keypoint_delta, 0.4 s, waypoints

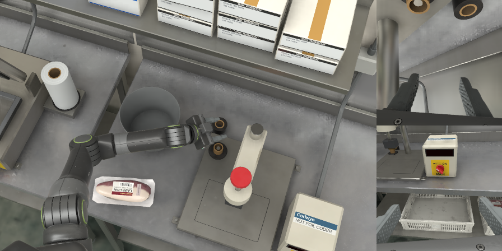R 290 1588 -51, 19 34 92, 98 -3 -19, 110. L 102 1629 769, 73 56 40, -36 -18 91, 56. Camera 1809, 0 90 43, 100 0 0

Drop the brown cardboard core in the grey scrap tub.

R500500500500500499500500499 L501609478475520503501494513
